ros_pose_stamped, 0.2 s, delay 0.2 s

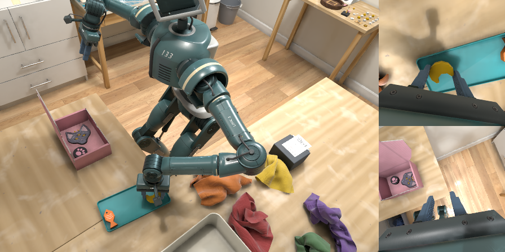R 358 -241 255, 38 -1 -92, -2 -100 0, 39. L 335 386 38, 0 0 -100, 86 -50 0, 56. Base. Camera 529 787 985, -39 -51 -76, -86 51 10
right_pose: {position: {x: 0.3581, y: -0.2405, z: 0.2546}, orientation: {x: 0.981, y: -0.009, z: 0.194, w: 0.001}}
right_gripper: {position: 0.0389}
left_pose: {position: {x: 0.3353, y: 0.3857, z: 0.0375}, orientation: {x: 0.867, y: 0.498, z: 0.002, w: 0.002}}
left_gripper: {position: 0.0555}
base: {forward: 0.0000, left: 0.0000, turn_left: 0.000}

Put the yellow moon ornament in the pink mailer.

right_pose: {position: {x: 0.3580, y: -0.2406, z: 0.2547}, orientation: {x: 0.981, y: -0.009, z: 0.194, w: 0.001}}
left_pose: {position: {x: 0.3514, y: 0.3424, z: 0.1190}, orientation: {x: 0.894, y: 0.448, z: 0.001, w: 0.002}}
left_gripper: {position: 0.0506}
base: {forward: 0.0000, left: -0.0001, turn_left: 0.000}
